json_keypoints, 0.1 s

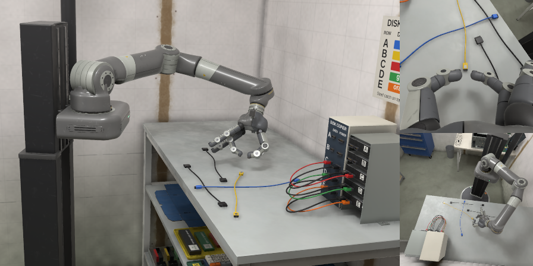R 594 96 64, -22 -55 -80, -96 28 7, 17, tips 0 -21 158, 30 123 158, 0 19 160, -30 123 159. Base. Camera 432 -1663 613, 0 97 -26, 100 2 5
{"arm": {"points": [620.8, 162.2, 160.8, 611.4, 90.8, 63.1, 576.2, 101.1, 65.8], "thumb": [0.0, -21.1, 158.0], "index": [30.3, 123.5, 158.1], "middle": [0.0, 18.9, 160.0], "ring": [-30.3, 122.7, 158.9]}, "base": [0.0, 0.0, 0.000]}

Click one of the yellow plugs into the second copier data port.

{"arm": {"points": [612.5, 133.4, 172.3, 609.2, 86.1, 60.6, 574.1, 95.7, 63.5], "thumb": [0.0, -21.3, 157.3], "index": [30.3, 125.0, 157.4], "middle": [0.0, 18.6, 160.0], "ring": [-30.3, 124.9, 156.8]}, "base": [0.2, 0.0, 0.001]}
